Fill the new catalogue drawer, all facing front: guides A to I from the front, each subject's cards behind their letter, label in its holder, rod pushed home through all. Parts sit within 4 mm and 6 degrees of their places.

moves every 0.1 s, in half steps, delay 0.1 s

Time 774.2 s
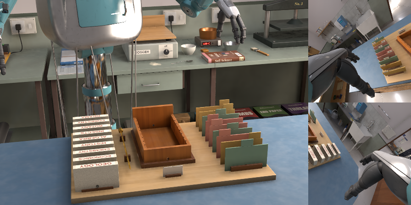C522 R387589551500600500550500414096t515488623i521606624m504606625e354578629 L567593644500600500450500587096t515512623i521394624m504394625e542574730

hold
B500501497
B500504489
B500507479
B500511468
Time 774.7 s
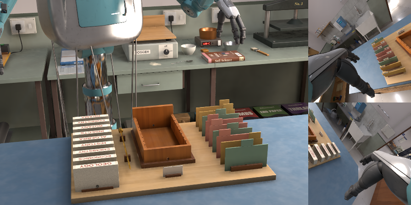C522 R385589553500600500548500412096t515488623i521606624m504606625e354578630 L566593641500600500452500588096t515512623i521394624m504394625e543574728

B500514458
B500517449
B500520441
B500522434
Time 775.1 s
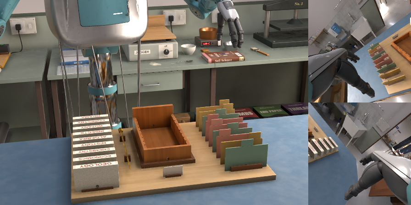C522 R371589564500600500536500407096t515488623i521606624m504606625e351578644 L563593627500600500464500593096t515512623i521394624m504394625e551574718

B500523429
B501525426
B501526423
B501526422
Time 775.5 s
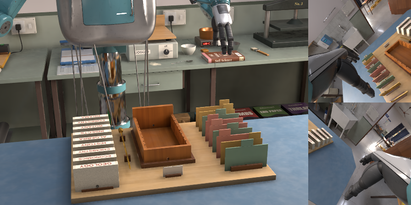C522 R352589587500600500515500401096t515488623i521606624m504606625e350578668 L553593606500600500486500599096t515512623i521394624m504394625e561574697

B501526423
B501525425
B501524428
B500522433
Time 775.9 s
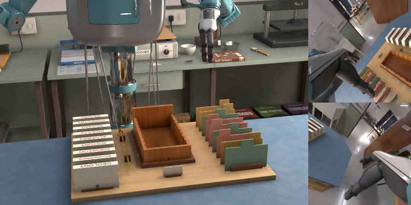C522 R338589614500600500491500400096t515488623i521606624m504606625e355578693 L538593586500600500509500600096t515512623i521394624m504394625e567574673

B500520439
B500517447
B500515456
B500512465
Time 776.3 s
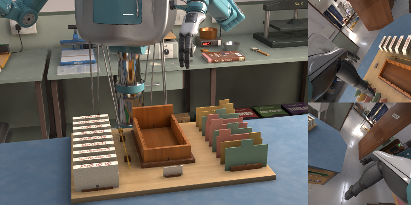C522 R332589637500600500473500404096t515488623i521606624m504606625e363578713 L523593573500600500527500596096t515512623i521394624m504394625e567574653

B500508475
B500504486
hold
hold
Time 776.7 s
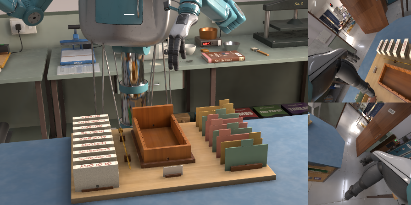C522 R330589645500600500467500406096t515488623i521606624m504606625e367578721 L517593569500600500533500594096t515512623i521394624m504394625e566574644

hold
hold
R526508492500496500500t500501501i500499501m500498500 L508508509500498500500t500499500i500501500m500502500
R553518482500490500500t500507501i500493501m500493500 L515514516500496500500t500493501i500507501m500507500
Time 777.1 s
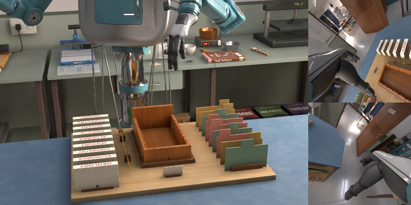C522 R331589645500600500468500405096t515488623i521606624m504606625e367578721 L518593570500600500533500595096t515512623i521394624m504394625e566574644

R577526472500486500500t500511501i500488501m500488500 L520516520500494503500t500489501i500512501m500512500
R591528467500484500500t500515501i500486501m500488500 L522518521500492503500t500485501i500514501m500512500
R596532467500484500500t500513500i500488500m500488500 L524522525500492503500t500487500i500512500m500512500
R596532467500484500500t500512500i500489500m500488500 L526524529500492503500t500488500i500511500m500512500
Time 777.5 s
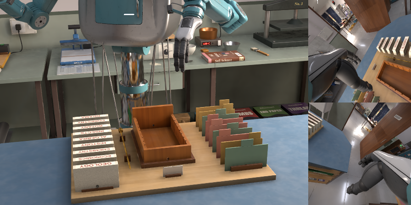C522 R347594639500600500477500403076t515502625i521591626m504594625e372582720 L522597574499600500528500596076t515499625i521409626m504407625e569576650

R596532467500482500500t500513500i500490500m500488500 L528526530500492503500t500487500i500511500m500512500
R596532467498482499500t500513500i500489500m500488500e540522482 L529528531500490503500t500487500i500511500m500512500
R596532467500482497500t500511500i500488500m500488500 L529528531500490503500t500489500i500512500m500512500
R596532467501484498500t500509500i500488500m500488500 L529528531502490501500t500491500i500512500m500512500
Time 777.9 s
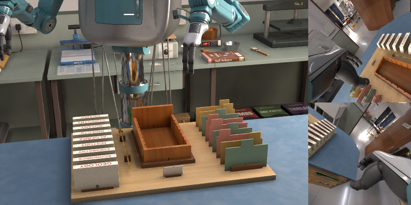C522 R368601632500600500490500401046t515517624i521578626m504579625e380586718 L528602581496600500522501598046t515483624i521422626m504422625e573577660

R595532465500484500500t500509500i500494500m500495500 L529526531502492501500t500491500i500508500m500511500
R595532465500482500500t500502500i500495500m500495500 L529526531499492502500t500492500i500506500m500505500
R596532467500482500500t500503500m500496500 L531526532499490502500t500497500m500504500
R596532467498482499500t500501499i500496499m500498499 L531528532500490503500m500501500
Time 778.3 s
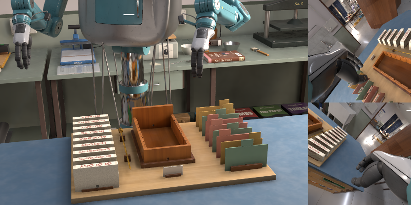C522 R388608624500600501502501400029t515524624i521568626m504570625e388590714 L534608587495600500515501599025t515473625i521433626m504433625e576578670

R596532467498484499500t500508498i500494498m500497499 L529528531500490503500t500496499i500505499m500503499
R591528467500484500500t500501500i500499500m500499500 L529528531500490503500t500498500i500501500m500501500
R576524474500486500500t500505500i500498500m500498500e512498477 L529528531502490501500t500499500
R556518481498490499500t501508498i500495499m500497499e502496484 L529528531502492501500
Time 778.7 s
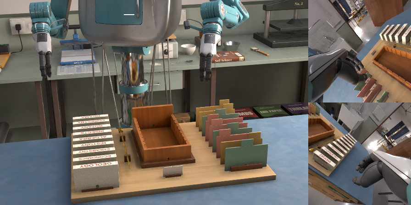C522 R408615617499600501514501401022t515528624i521564625m504566625e396592708 L540614594493600499508501600021t515471624i521436625m504435625e577579682

R527510490t500498500i500502500m500501500 L529526531500492503500i500499500
R510502497 L529528531500490503500
Rt499494502i500505501m500502501 L531528532500490503500
L531528532500490503500
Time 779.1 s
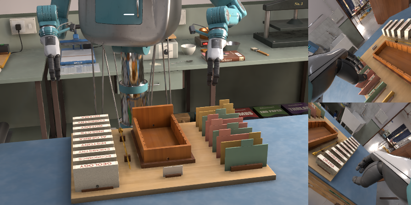C522 R414616616500600500517500402023t515528624i521566625m504567625e397591706 L546620601491600499501501600022t515472624i521435625m504435625e577578692

L528528533500490503500
L529526531499490502500
L529526531499492502500
L532530534500490503500
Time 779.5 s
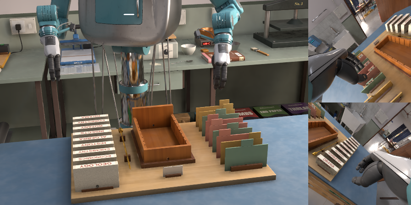C522 R414616616500600500517500402025t515527625i521566625m504567625e397591706 L552625607489599499495501600022t515472624i521435625m504435625e575576702

L543542546502486504500
L551558555502484504500
L540572544500488503500
L522576524
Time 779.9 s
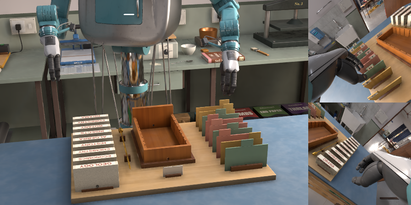C522 R414616616500600500517500402025t515527625i521566625m504567625e397591706 L562635617486599498484500599022t515472624i521435625m504435625e573573712

L507566508500496500500
L502548501
L497526500
L500508500
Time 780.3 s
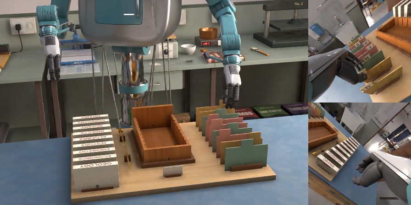C522 R414616616500600500517500402025t515527625i521566625m504567625e397591706 L563648619486599498482500598022t515472624i521435625m504435625e570576712

hold
hold
Lt500494500i500504500m500504500
Li501504500
Lt500494500
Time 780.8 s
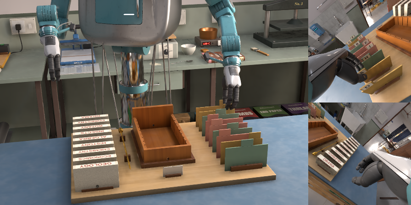C522 R414616616500600500517500402025t515527625i521566625m504567625e397591706 L563648619486599498482500598020t515471624i521435626m504436625e569576712

Lt501493500i500505500m500504500
Lt501492499i500505499m500505499
Lt501492499i499505499m500505499
Li499506498m500505499
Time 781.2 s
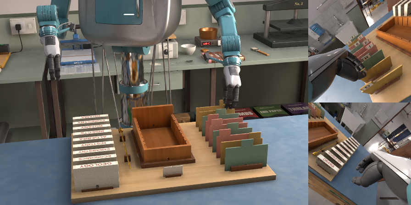C522 R414616616500600500517500402025t515527625i521566625m504567625e397591706 L563648619486599498482500598006t516462624i522441625m504441625e569576712

Li499505499m500505499
Lt500495498i500506498m500505498
Lt500493497i500506498m500506498
Lt500492497i500507497
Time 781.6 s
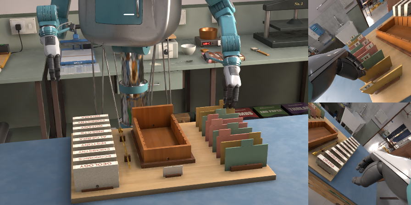C522 R414616616500600500517500402025t515527625i521566625m504567625e397591706 L563648619486599498482500598000t516460624i521445625m504445625e569576712

Lt500489496i500507497m500506497
L500494500t500487495i499507497m500507496
L500472500t500486495
L498446499
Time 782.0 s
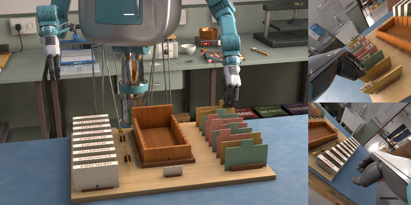C522 R414616616500600500517500402025t515527625i521566625m504567625e397591706 L563648619486599498482500598000t516460624i522447624m504447624e569576712

L491420498
L482406497
L471402496
L458408494
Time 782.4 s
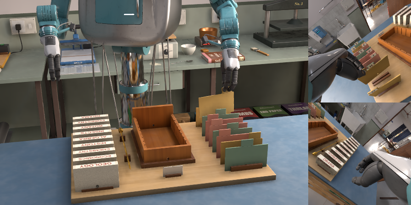C522 R414616616500600500517500402025t515527625i521566625m504567625e397591706 L561630619486599497482500598000t516459624i521446624m503447624e572573715

L435430494500500503500
L415454494
L402478495502500504500
L396492496502500504500
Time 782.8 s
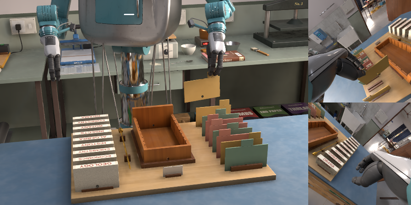C522 R414616616500600500517500402025t515527625i521566625m504567625e397591706 L546617617485599498482500598000t516459624i521446624m503447624e569575713

L395500497501502506500
L395500497501502506500e455536470
L395502497501500506500e464530464
L400508498502500504500e471526461
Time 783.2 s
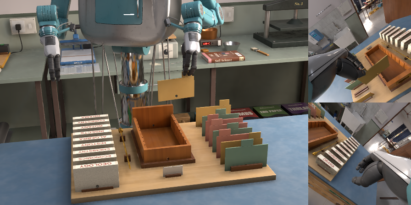C522 R414616616500600500517500402025t515527625i521566625m504567625e397592706 L523616617482598498482498598000t516459624i521446624m503447624e558585708

L416532500502500504500e477516473
R500502500 L437554498e489508485
L466558500e498502496
L490548500e502500504
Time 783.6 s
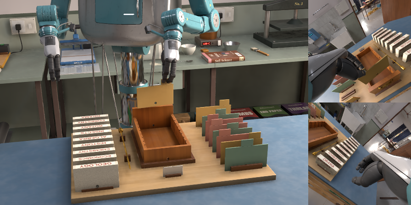C522 R414617616500600500517500401025t515527625i521566625m504567625e397591706 L507624617480598499482497598000t516459624i521446624m503447624e553588702

L500528503
L502510501
hold
hold
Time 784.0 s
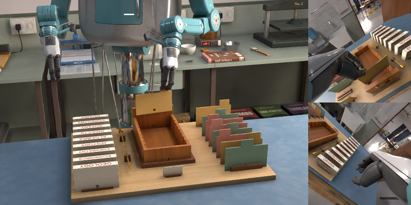C522 R414617616500600500517500402025t515527625i521566625m504567625e397591706 L507629617480598499482497598000t516459624i521446624m503447624e553588702

L498502513494514501500
L495506524490524500500
L497510520492518501500
L498510509
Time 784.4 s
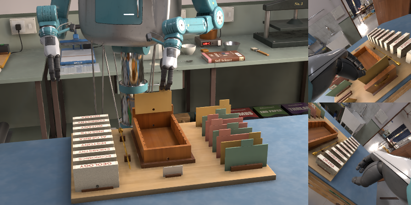C522 R414617616500600500517500402025t515527625i521566625m504567625e397591706 L506630620480598497492501600000t516459624i521446624m503447624e557586704

L499510502
L500510500
L500508500
L500506500
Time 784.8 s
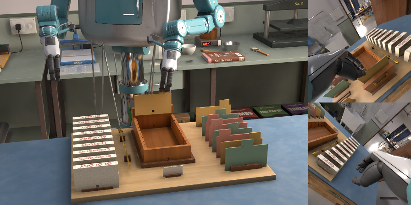C522 R414617616500600500517500402025t515527625i521566625m504567625e397591706 L506632620479598497494502600000t516459624i521446624m503447624e558585706

L500504500
hold
hold
hold
L500500500501500498500
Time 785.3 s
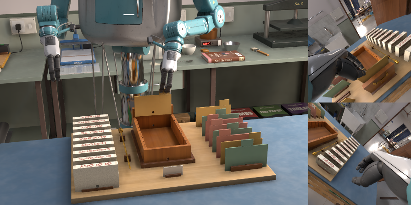C522 R414617616500600500517500402025t515527625i521566625m504567625e397591706 L506633620479598497493502600000t516459624i521446624m503447624e558585706

hold
L500502500
L500504500
L500508500
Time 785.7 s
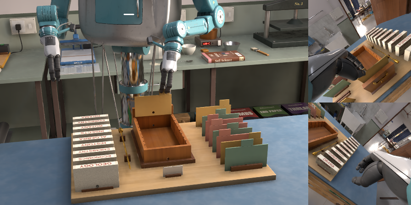C522 R414617616500600500517500402025t515527625i521566625m504567625e397591706 L506633620480598497493501600000t516459624i521446624m503447624e558585705

L500510500
L500508500
L500504500
hold
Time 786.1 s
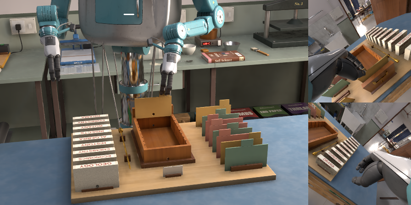C522 R414617616500600500517500402025t515527625i521566625m504567625e397591706 L506635620480598497493501600000t516459624i521446624m503447624e558585705

hold
L500520500
L500538500
L500544500
L499538502
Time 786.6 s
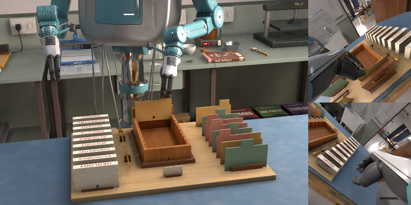C522 R414617616500600500517500402025t515527625i521566625m504567625e397591706 L506639620480598497494501600000t516459624i521446624m503447624e557586706

L499530502
L500520500
L500510500
hold
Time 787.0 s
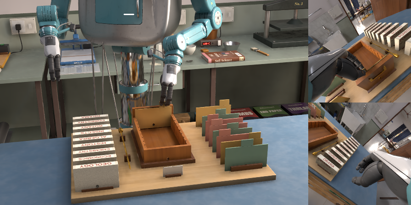C522 R414617616500600500517500402025t515527625i521566625m504567625e397591706 L506646620480598497493502600000t516459624i521446624m503447624e555586706

hold
L500500500
Lt499498499i500506498m501504498
Lt500499499i500502499m500501499
L500502500t500501500i500499500m500499500
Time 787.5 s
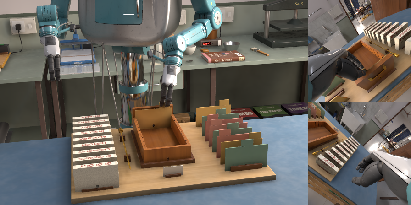C522 R414617616500600500517500402025t515527625i521566625m504567625e397591706 L506646620480598497493502600000t516460624i521446624m503447624e555586706

Li500498500m500498500
L500496500t500501500i500498500m500498500
L503472500t500502500i500498500m500497500
L510450493t500507500i500494500m500494500
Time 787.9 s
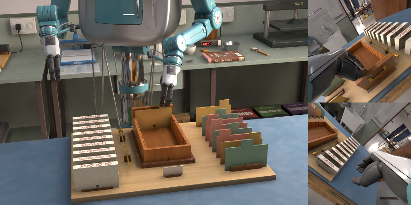C522 R414617616500600500517500402025t515527625i521566625m504567625e397591706 L506646620480598497493501600002t516462624i521444624m503446624e555586706

L536454472501498496500t500509500i500491501m500491501e535496473
L561472448500496493500i500493501m500492501e544496453
L577486435502496491500
L583494432502496491500m501498501
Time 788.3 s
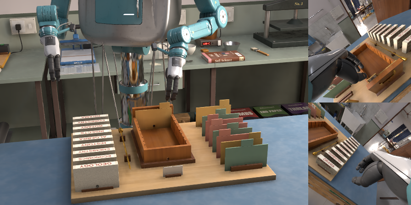C522 R414617616500600500517500402025t515527625i521566625m504567625e397592706 L513637615482598497492502600018t516470624i521436625m503437624e562585701

L583498432502496491500
L583498432502494491500
L583498432502494491500t499501500
L581498433502494491500
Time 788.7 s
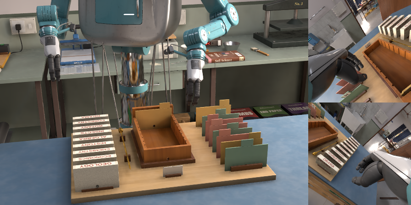C522 R414617616500600500517500402025t515527625i521566625m504567625e397592706 L531637600489599498489501599021t516471624i521435625m504435625e570583689

L581500433502496491500
L581500433502496491500
L584500433500494490500
L579506436500494490500
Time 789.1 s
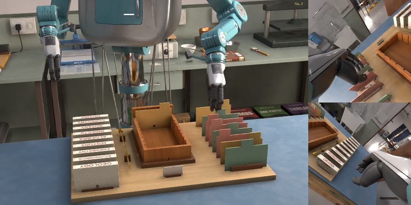C522 R414617616500600500517500402025t515527625i521566625m504567625e397592706 L549637586495600499486500599022t515472624i521435625m504435625e576580678

L554534457500496493500
L527558477
L509560494
L501546498
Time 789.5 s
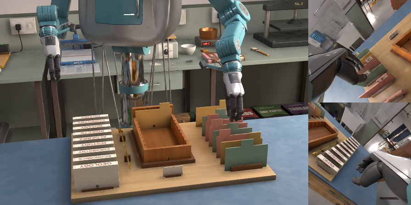C522 R414617616500600500517500402025t515527625i521566625m504567625e397592706 L561643576500600500483500598022t515472624i521435625m504435625e575579669

L499526502
L500508500501500498500
hold
L500500500
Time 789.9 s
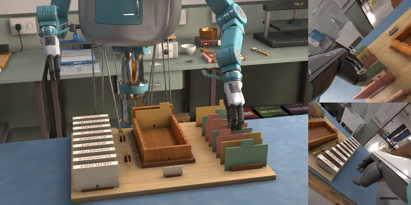C522 R414617616500600500517500402025t515527625i521566625m504567625e397592706 L561649576500600500483500598022t515472624i521435625m504435625e572581668

Lt500495501i500504500m500504501
Li501504500
Lt500495500m500504500
Lt501492499i500504500m500506499
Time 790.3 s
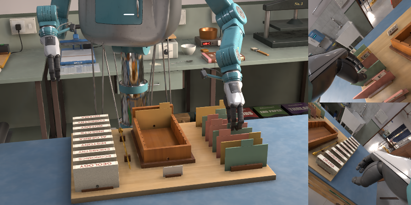C522 R414617616500600500517500402025t515527625i521566625m504567625e397592706 L561649576500600500483500598016t515469625i521438625m504438626e572581668

Lt501491499i500504500m500506499
Lt501492499i500505499m500506498
Lt501495499i499506498m500505498
Lt501495499i499506499m500506498
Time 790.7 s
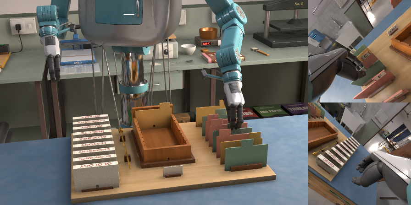C522 R414617616500600500517500402025t515527625i521566625m504567625e397592706 L561649576500600500483500598002t516460624i522443625m504444625e572581668

Lt501493498i499505499m500506498
Lt501490497i500505499m500506497
Lt501488496i500508497m500507496
Lt500487495
Lt500486495m501507496
L500496500
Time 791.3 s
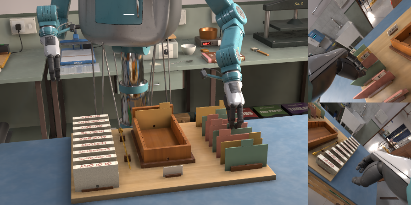C522 R414617616500600500517500402025t515527625i521566625m504567625e397592706 L561649576500600500483500599000t516460624i522447625m504447624e572581668

L500470500
L498440499e528480503
L490414497
L478400496
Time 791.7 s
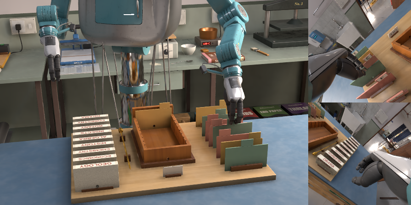C522 R414617616500600500517500402025t515527625i521566625m504567625e397592706 L561643576500600500483500599000t516460624i522446625m504447624e575579669

L466398500
L455406504
L435434521
L418462541
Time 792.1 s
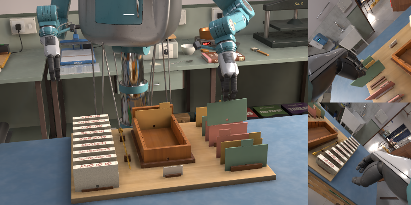C522 R414617616500600500517500402025t515527625i521566625m504567625e397592706 L556625576500600500483500598000t516460624i522446625m504447624e579575667

L408484554
L406494557502500501500
L406500557e464528508
L407500559503500500500
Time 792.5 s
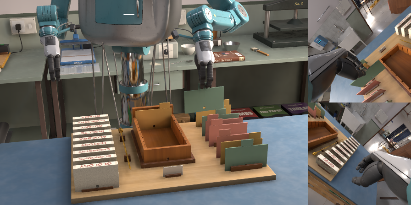C522 R414617616500600500517500402025t515527625i521566625m504567625e397592706 L536617586500600500483500598000t516460624i522446625m504447624e573580670

L407500559
L406500560
L406500560502500501500
L409506557
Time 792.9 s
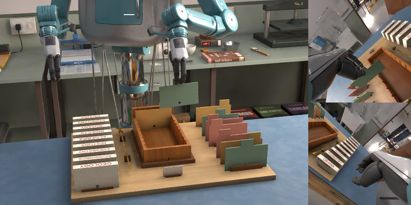C522 R414617616500600500517500402025t515527625i521566625m504567625e397592706 L516617599500600501482499598000t516460624i522446625m504447624e563587672

L423530548
L440554538503502500500
L466560522e487504518
L488550509
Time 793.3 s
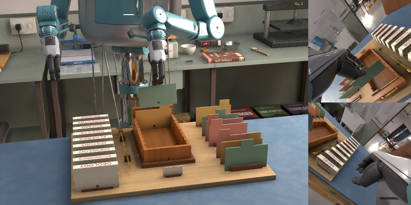C522 R414617616500600500517500402025t515527625i521566625m504567625e397592706 L501621608500600502482499598000t516460624i522446625m504447624e552592676

L502530501
L503512500500500503500
hold
hold
